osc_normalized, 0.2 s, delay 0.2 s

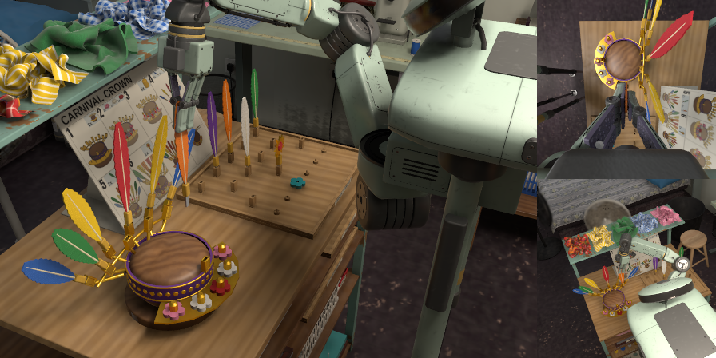R 609 73 345, -1 25 -97, 100 0 -1, 1. Base. Camera 54 896 874, 35 -76 -56, -91 -42 1

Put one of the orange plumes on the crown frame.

[0.065, 0.278, 0.065, -0.050, 0.001, -0.001, 1.00, 0.000, 0.000, 0.000]
